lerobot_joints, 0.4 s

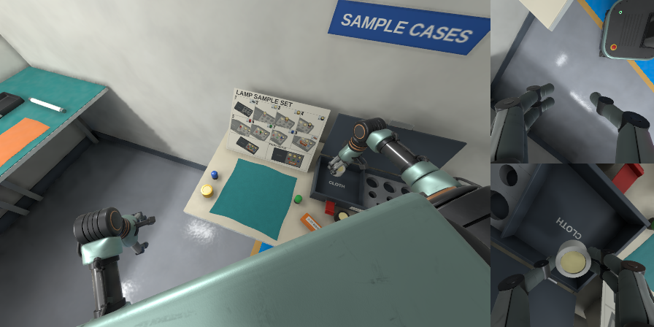R joints -6 53 83 54 -80 -97, 384 -549 105, -1 0 -100, -2 100 0, 44, tips 0 -31 145, 12 30 146, -12 31 146. L joints -12 3 120 3 -99 2, 381 247 126, 15 0 -99, -99 0 -15, 53, tips 0 36 146, 12 -35 146, -12 -35 146. Torso joints 860. Base. Head -20 57. Camera 118 -26 808, 51 -18 -84, -34 -94 0
{"right_j1.pos": -5.9, "right_j2.pos": 52.9, "right_j3.pos": 83.0, "right_j4.pos": 53.7, "right_j5.pos": -80.2, "right_j6.pos": -97.1, "right_grip.pos": 35, "right_thumb_x.pos": 0.0, "right_thumb_y.pos": -30.7, "right_thumb_z.pos": 145.3, "right_index_x.pos": 11.5, "right_index_y.pos": 29.9, "right_index_z.pos": 146.2, "right_middle_x.pos": -11.5, "right_middle_y.pos": 30.8, "right_middle_z.pos": 146.5, "left_j1.pos": -11.7, "left_j2.pos": 3.0, "left_j3.pos": 119.6, "left_j4.pos": 2.8, "left_j5.pos": -99.0, "left_j6.pos": 1.5, "left_grip.pos": 42, "left_thumb_x.pos": 0.0, "left_thumb_y.pos": 35.6, "left_thumb_z.pos": 145.6, "left_index_x.pos": 11.5, "left_index_y.pos": -34.9, "left_index_z.pos": 146.5, "left_middle_x.pos": -11.5, "left_middle_y.pos": -34.9, "left_middle_z.pos": 146.5, "t1.pos": 859.6, "forward.pos": 0.0, "left.pos": 0.0, "turn_left.pos": 0.0, "pan.pos": -20.0, "tilt.pos": 57.2}

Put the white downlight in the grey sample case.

{"right_j1.pos": -15.4, "right_j2.pos": 64.6, "right_j3.pos": 74.0, "right_j4.pos": 69.7, "right_j5.pos": -68.3, "right_j6.pos": -109.4, "right_grip.pos": 23, "right_thumb_x.pos": 0.0, "right_thumb_y.pos": -15.4, "right_thumb_z.pos": 141.2, "right_index_x.pos": 11.5, "right_index_y.pos": 17.4, "right_index_z.pos": 143.3, "right_middle_x.pos": -11.5, "right_middle_y.pos": 17.2, "right_middle_z.pos": 143.6, "left_j1.pos": -11.6, "left_j2.pos": 3.0, "left_j3.pos": 119.5, "left_j4.pos": 2.8, "left_j5.pos": -99.0, "left_j6.pos": 1.5, "left_grip.pos": 43, "left_thumb_x.pos": 0.0, "left_thumb_y.pos": 35.9, "left_thumb_z.pos": 145.7, "left_index_x.pos": 11.5, "left_index_y.pos": -35.3, "left_index_z.pos": 146.5, "left_middle_x.pos": -11.5, "left_middle_y.pos": -35.3, "left_middle_z.pos": 146.5, "t1.pos": 859.6, "forward.pos": 0.0, "left.pos": 0.0, "turn_left.pos": 0.0, "pan.pos": -20.0, "tilt.pos": 57.2}
